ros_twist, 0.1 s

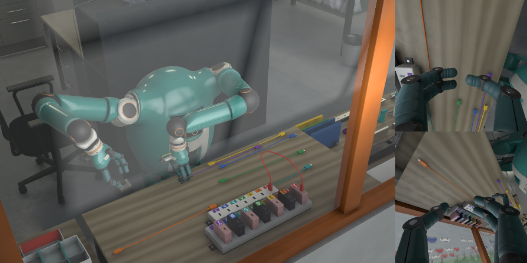R 368 -407 259, 9 41 -91, -75 63 21, 46, tips 0 -32 146, 12 31 146, -12 31 146. L 327 -158 109, 1 1 -100, -100 0 -1, 14, tips 0 16 129, 12 -14 131, -12 -15 131. Base. Camera 1543 -791 1233, -72 42 -55, 53 85 -4

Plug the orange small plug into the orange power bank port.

right_twist: {linear: {x: 0.000, y: 0.000, z: 0.000}, angular: {x: 0.00, y: 0.00, z: 0.00}}
right_gripper: {position: 0.046}
right_thumb: {thumb_x: 0.000, thumb_y: 0.000, thumb_z: 0.000}
right_index: {index_x: 0.000, index_y: 0.000, index_z: 0.000}
right_middle: {middle_x: 0.000, middle_y: 0.000, middle_z: 0.000}
left_twist: {linear: {x: 0.000, y: 0.000, z: 0.000}, angular: {x: 0.00, y: 0.00, z: 0.00}}
left_gripper: {position: 0.014}
left_thumb: {thumb_x: 0.000, thumb_y: 0.000, thumb_z: 0.000}
left_index: {index_x: 0.000, index_y: 0.000, index_z: 0.000}
left_middle: {middle_x: 0.000, middle_y: 0.000, middle_z: 0.000}
cmd_vel: {linear: {x: 0.000, y: -0.144}, angular: {z: 0.00}}
